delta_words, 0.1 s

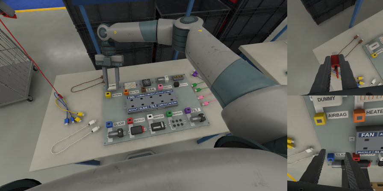R -169 509 382, -3 85 -52, 100 0 -7, 46. L -482 183 469, 7 94 33, 98 0 -19, 19. Base. Head -11 57. Camera 644, 0 84 54, 100 0 0

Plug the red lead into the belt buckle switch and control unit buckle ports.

R right 0 L right 42 up 8 away 15 tipaway 0 close 19 B500500500
